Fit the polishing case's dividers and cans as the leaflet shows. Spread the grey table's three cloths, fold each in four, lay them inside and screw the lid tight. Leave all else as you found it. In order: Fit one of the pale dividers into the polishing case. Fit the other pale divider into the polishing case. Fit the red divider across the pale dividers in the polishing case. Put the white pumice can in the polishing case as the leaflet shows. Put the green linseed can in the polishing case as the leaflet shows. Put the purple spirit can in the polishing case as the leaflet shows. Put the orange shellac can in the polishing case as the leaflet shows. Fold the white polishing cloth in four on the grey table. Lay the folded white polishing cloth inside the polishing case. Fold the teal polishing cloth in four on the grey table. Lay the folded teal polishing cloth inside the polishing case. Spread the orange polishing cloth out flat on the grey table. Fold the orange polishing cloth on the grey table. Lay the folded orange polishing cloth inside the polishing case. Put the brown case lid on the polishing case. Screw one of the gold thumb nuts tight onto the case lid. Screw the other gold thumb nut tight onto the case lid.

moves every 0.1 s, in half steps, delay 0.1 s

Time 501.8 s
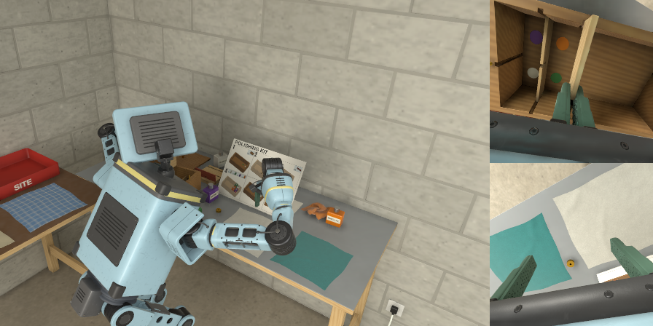C528 R538738585500600500429500571110e544714514 L416749685500600500408500538006e343713702

L500502500
hold
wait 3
L500500498
L502502498502500500500
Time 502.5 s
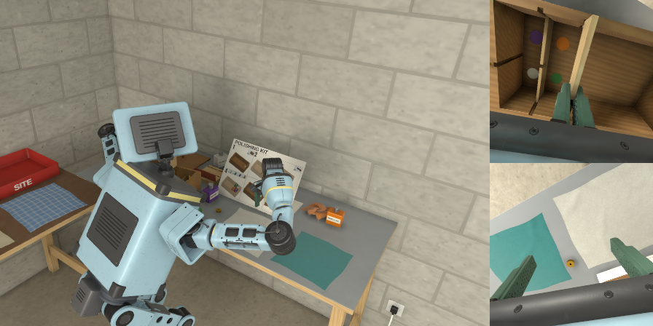C528 R538738585500600500429500571110e544714514 L416749685500600500408500538006e343714702

L502504500
L500506500
L500508500
L500510500
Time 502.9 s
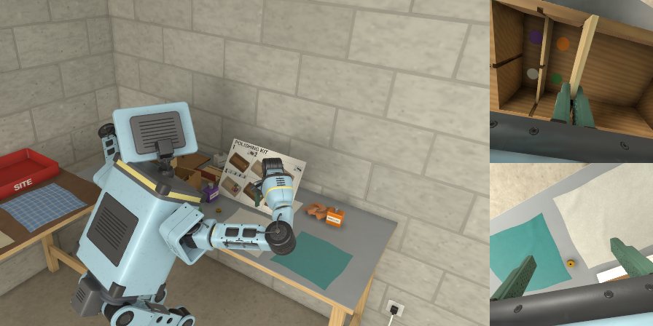C528 R538738585500600500429500571110e544714514 L416750684500600501408500538006e343714702

L500510500
L500508500
L500506500
hold
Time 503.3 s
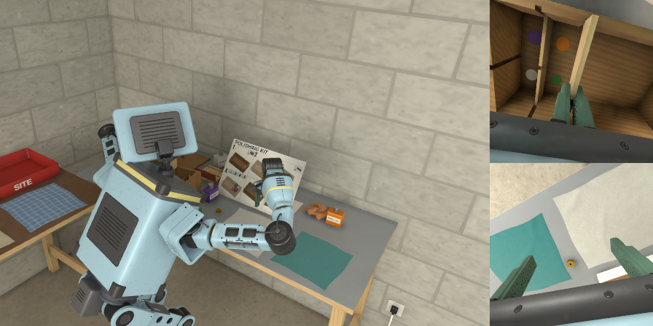C528 R538738585500600500429500571110e544714514 L416752684500600501408500538006e343715702

hold
hold
L500508500
L500514500
L500522500
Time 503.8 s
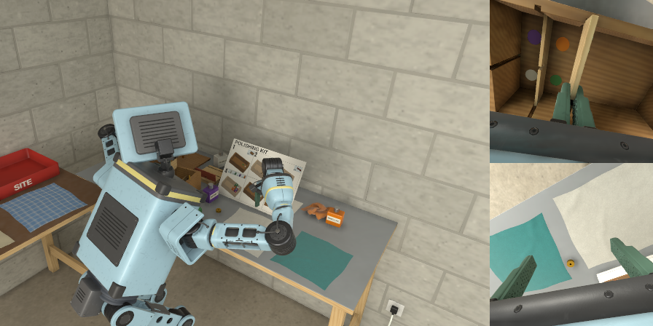C528 R538738585500600500429500571110e544714514 L416754684500600501408500538006e343715702

L500528500
L500532500
L502532500
L500530500
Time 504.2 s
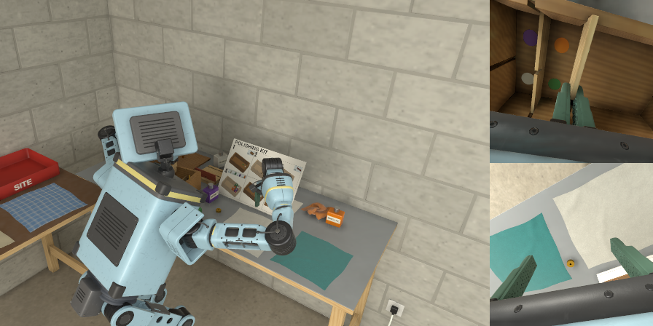C528 R538738585500600500429500571110e544714514 L416761684500600501408500538006e342718702

L500532500
L502532500e500500498
L500530500e500500498
L500528500e500510500
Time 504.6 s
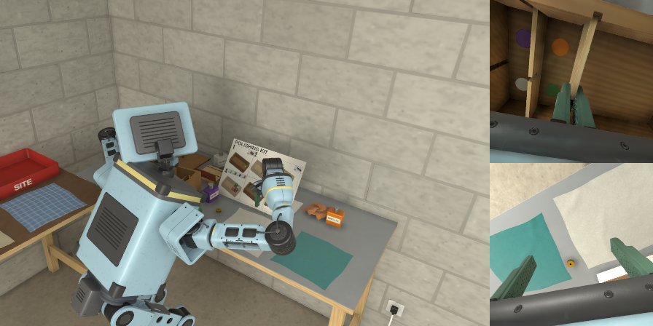C528 R538738585500600500429500571110e544714514 L416767684500600501408500538006e341719702

L500530500500500502500e504508502
R500502500 L500522500e502506502
L502514500
L502510500
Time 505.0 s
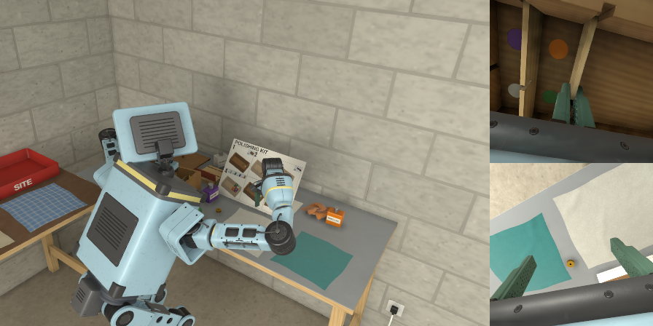C528 R538738585500600500429500571110e544714514 L416772684499600501408499538006e341721703

L502510500
L502510500
L500508500
L500506500
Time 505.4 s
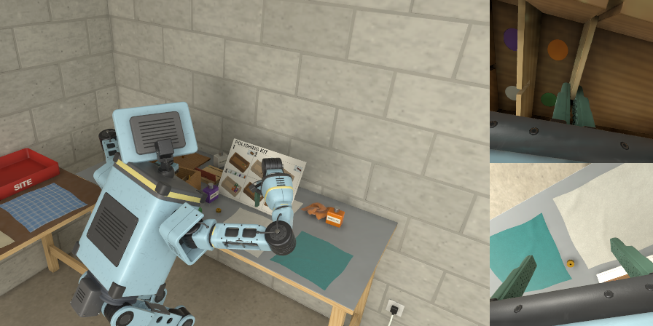C528 R538738585500600500429500571110e544714514 L416774684499600500408499538006e341721703

hold
hold
L502506500502500500510
L502504500502500500503
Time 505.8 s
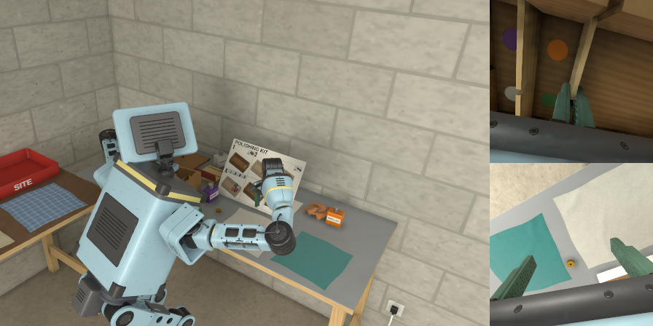C528 R538738585500600500429500571110e544714514 L416775684499600500408499538012e342722703

L500502500502500498507
L498498500
L500496500500500500510
hold
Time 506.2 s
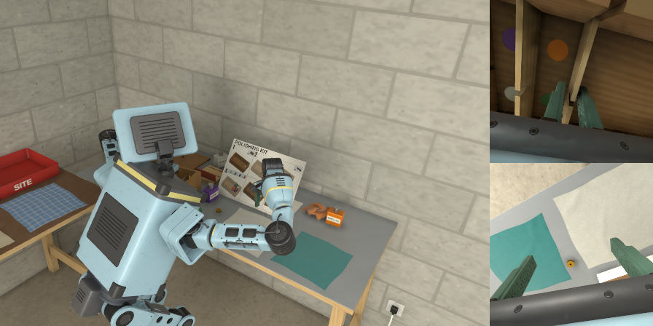C528 R538738585500600500429500571110e544714514 L416775684500600501408500538026e341722703

L500498500
hold
hold
hold
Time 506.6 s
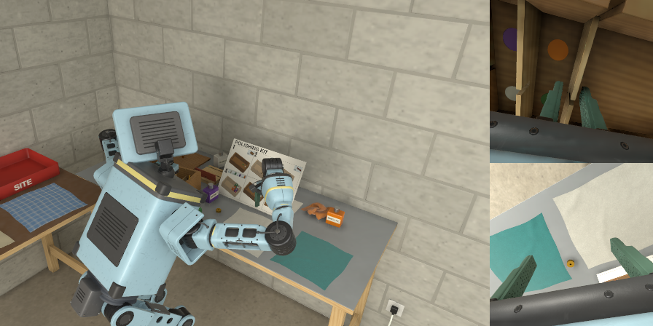C528 R538738585500600500429500571110e544714514 L416774684500600501408499538026e341722703

hold
hold
hold
hold
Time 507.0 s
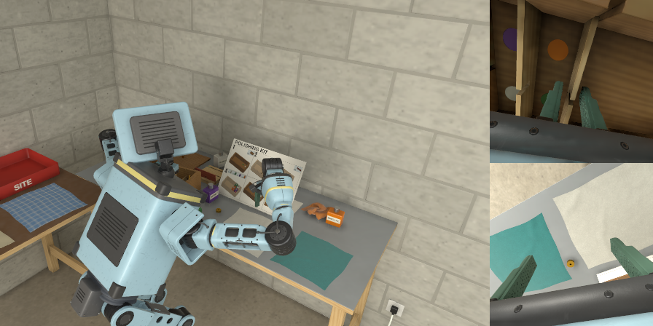C528 R538738585500600500429500571110e544714514 L416774684500600501408499538026e341722703

hold
hold
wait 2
L500492500
L500480500
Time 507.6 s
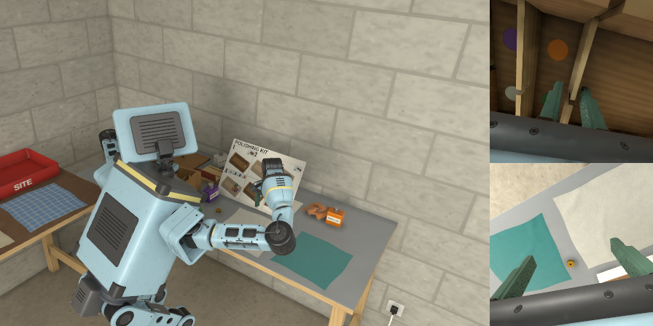C528 R538738585500600500429500571110e544714514 L416774684500600501408499538026e341721703

L500466500
L500452500500500500503
L500440500
L502436502500502500500
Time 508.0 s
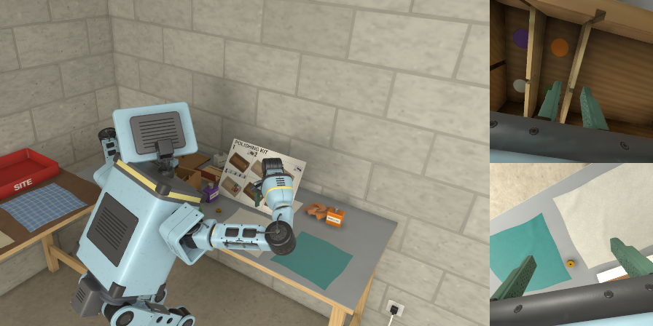C528 R538738585500600500429500571110e544714514 L416764684500600501408500538029e342719702

L504440508500508500500
L508448516500514500500e510478500
L511462524500520500500e510480500
L515474532500526502500
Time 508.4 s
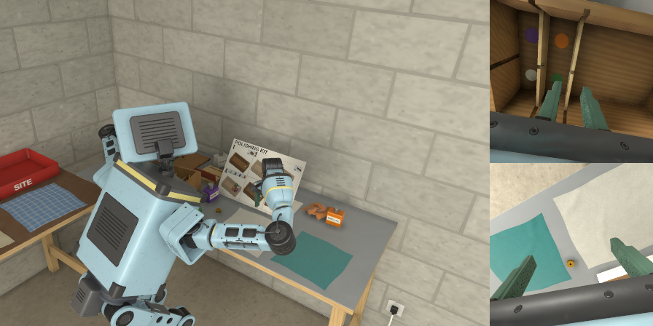C528 R538738585500600500429500571110e544714514 L418752688500600501412500547029e344714703

L519484537498530502500
L523490537500534500500
L525494533500534500500
L527496527500534500500
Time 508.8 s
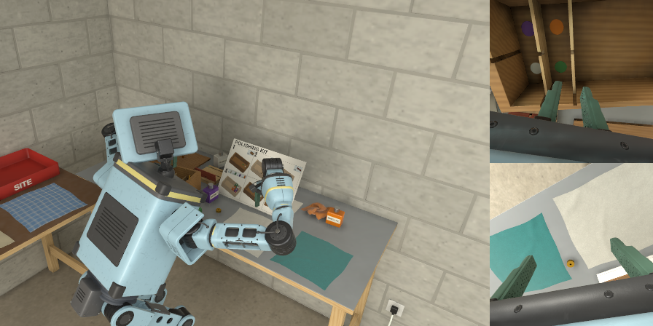C528 R538738585500600500429500571110e544714514 L423749696500600500426499567029e348713704

L529498523502534500500
L530500519502534500500
L530500519500534500500
L530502519500534500500
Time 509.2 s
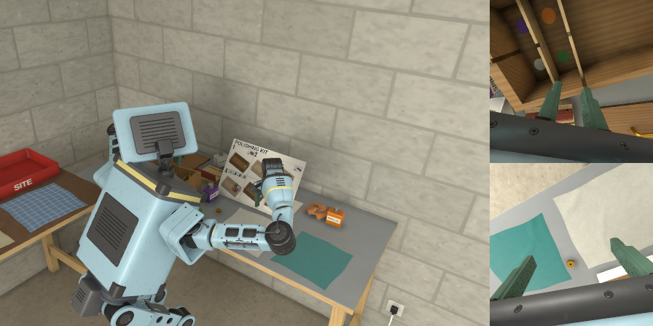C528 R538738585500600500429500571110e544714514 L429749700500600501447499584029e355712706

L530502517500534500500e524492505
L532502517500536498500
L532500517500534500500
L530502519500534500500
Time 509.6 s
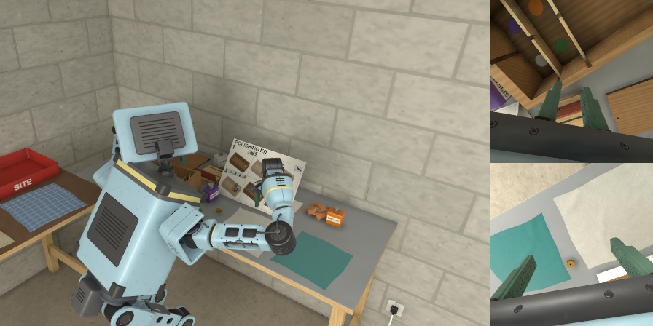C528 R538738585500600500429500571110e544714514 L436749704500600501471499596029e361711707

L530502519500534500500
L530502517500534500500
L530502517502534500500
L530502517502534500500
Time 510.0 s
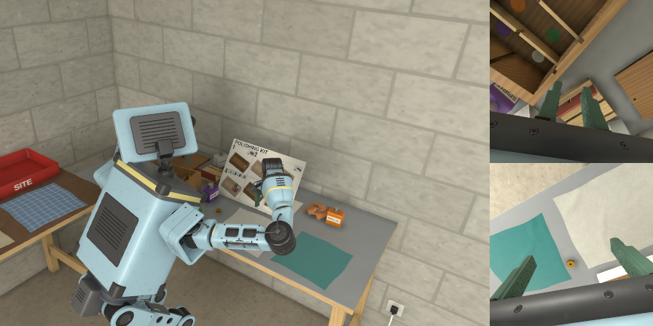C528 R538738585500600500429500571110e544714514 L443750708500600501497499600029e367712708

L530500519500534500500e524492501
L530502517500534500500e526494501
L532502517500534498500
L530502517500534500500
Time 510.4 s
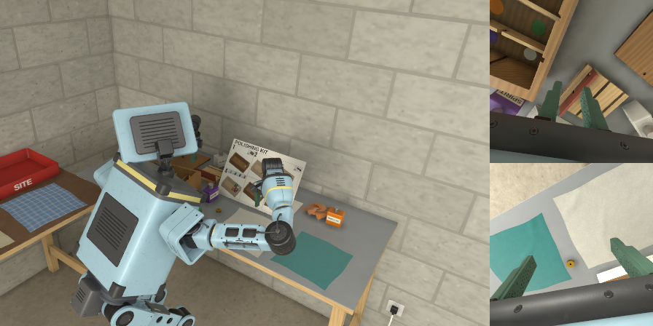C528 R538738585500600500429500571110e544714514 L449750712500600501523499597029e374711709

L530500519500534500500
L530502519500534500500
L528508515500530500500
L522514513500524500500
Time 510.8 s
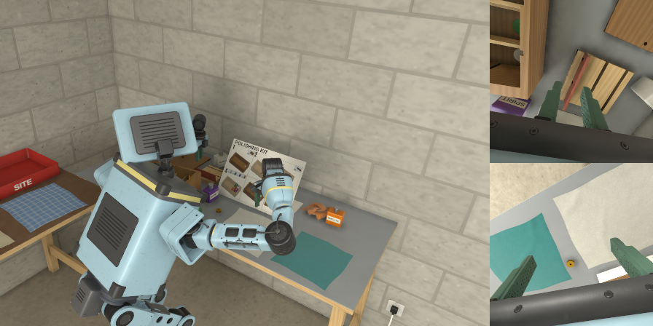C528 R538738585500600500429500571110e544714514 L456751716500600500547500588029e380712709

L516520510502518498500
L512526508502512498500
L508534504
L504538504e500508502
